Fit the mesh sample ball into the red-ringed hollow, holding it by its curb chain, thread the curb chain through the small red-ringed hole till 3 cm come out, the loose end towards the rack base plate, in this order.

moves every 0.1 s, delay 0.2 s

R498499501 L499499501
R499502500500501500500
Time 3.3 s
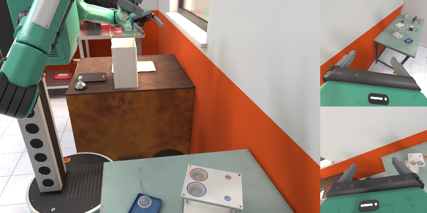C529 R488529442586550513506516402110e410571382 L493568561561545435422518440110e430574679

R500507498500502500492
R503516494500505501500
R506526490500509502492
R508536486500512503500
R509544483500514504491
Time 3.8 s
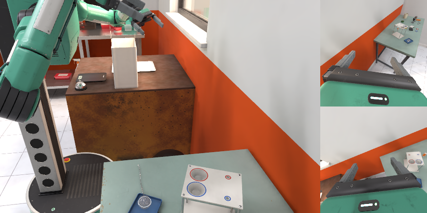C529 R489534440586551509501516401094e410574383 L493568561561545435422518440110e430574679

R509548482500515504500
R507550482500515504491e483524508
R505550483500516505500
R504551484500516505492
R503551485500516504500
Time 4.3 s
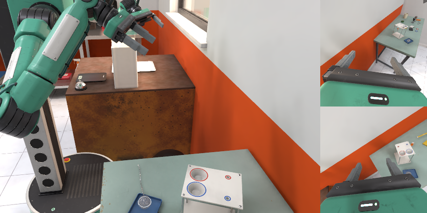C529 R494558431581557488474516405076e404589387 L493568561561545435422518440110e430574679

R501552486500516504493
R498552488500516504500
R495552489500516504494e488509505
R494552491500516504500e490504502
R492552492500515505493e493488493
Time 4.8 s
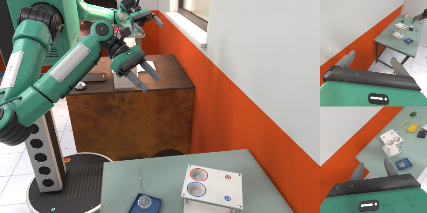C529 R495586423570563465447513416055e395598391 L493568561561545435422518440110e430574679

R491552494500515505500e499472485
R489551495500515504494e508464482
R488551496501515504500e516466485
R487551496501516504493e524470488
R486551496501516504500e528477494
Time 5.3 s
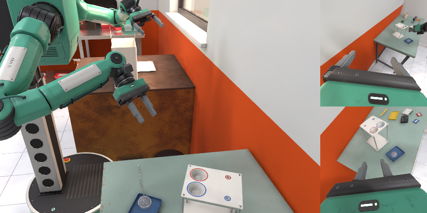C529 R490615419552567448425508435042e393590387 L493568561561545435422518440110e430574679

R486551496500515504495e526492500
R487549496501514505500e521505505
R489545495501513504500e516514508
R493539495501510503500e512513507
R496533495e511505504
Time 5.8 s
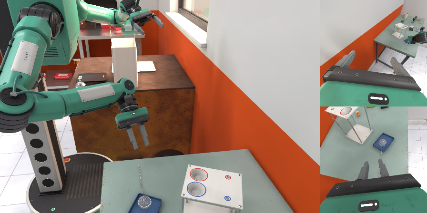C529 R484641416531571436409502458030e405582384 L493568561561545435422518440110e430574679

R499527494e511496501
R501526493500500500500e512494500
R501522494e510497501
R501516495e508498501
R500508497e505499501
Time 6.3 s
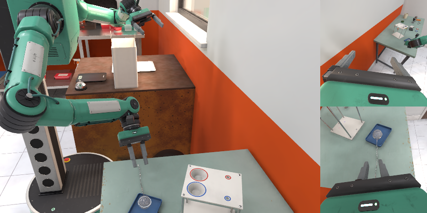C529 R484658413525571434407500464030e411583386 L493567561561545435422518440110e430574679

hold
hold
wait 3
R498498501
hold
hold
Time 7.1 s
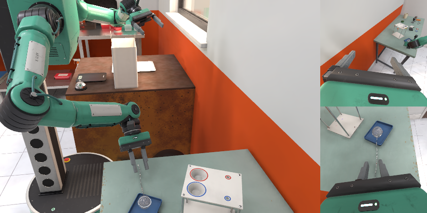C529 R484662412525571435407500464030e413582386 L493568561561545435422518440110e430574679

R499499501500500500495
R499500501
R497502501500500500496
R496503500e503498500
R495504500500500500495e504497500
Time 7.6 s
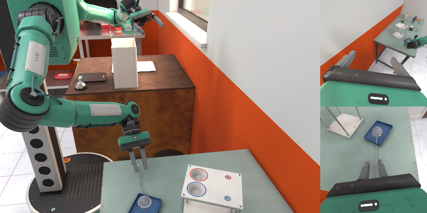C529 R484662412525571435407500464025e413582386 L493568561561545435422518440110e430574679

R497503500e504498500
R498504501e504501501
R499503501e504501501
R499504501e504501502
R499504501e504501502
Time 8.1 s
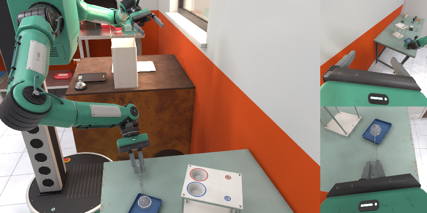C529 R482664412525571435407500464017e414581386 L493568561561545435422518440110e430574679

R499504501500500500497e504502502
R499504501e504501501
R499503500
R499503500
R499504500e503501501
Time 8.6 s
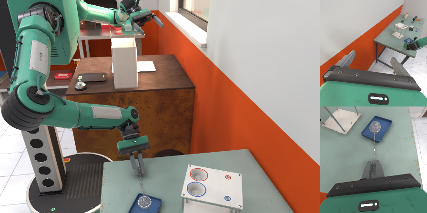C529 R482667412525571435407500464014e416581386 L493568561561545435422518440110e430574679

Re504500501
hold
R499499500
hold
hold
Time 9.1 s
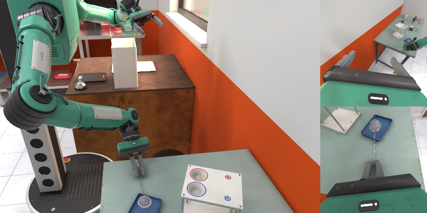C529 R482668412525571434407500464014e417581387 L493568561561545435422518440110e430574679

R499499501
hold
hold
R499499501500500500493
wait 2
R499499500500500500497
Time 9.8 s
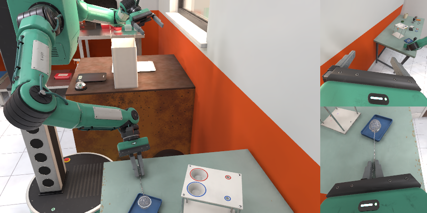C529 R482668412525571435407499464003e417581387 L493568561561545435422518440110e430574679

hold
R499499500500500500506
hold
hold
hold
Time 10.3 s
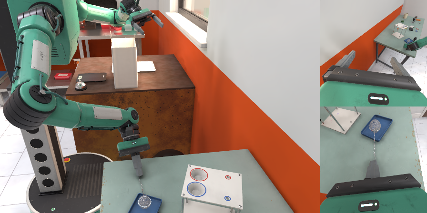C529 R482668412525571435407500464002e417581387 L493568561561545435422518440110e430574679

hold
hold
R499497499
R500494498
R500490495
R501486492500500499500
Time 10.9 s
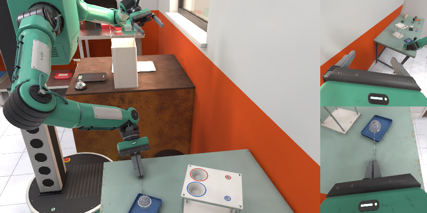C529 R482667411525572435407500464003e417581386 L493568561561545435422518440110e430574679

R502481486500500498500
R503476481501500497500
R503471476502501496500
R504467472502501495500
R505464468502501494500
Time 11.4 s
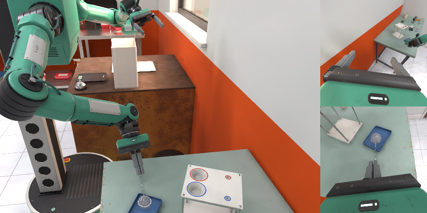C529 R484659404527571435407503464003e415572383 L493568561561545435422518440110e430574679

R506464466503501494500
R506464468503501494500
R505464471502501494500
R504464476502500494500
R503464480502500495500
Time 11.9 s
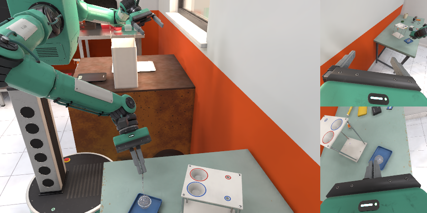C529 R487641387533571438407514467003e408548379 L493568561561545435422518440110e430574679

R504465485502501495500
R506464489502501495500
R507462494502500496500
R508459498501500496500
R511456499501501495500
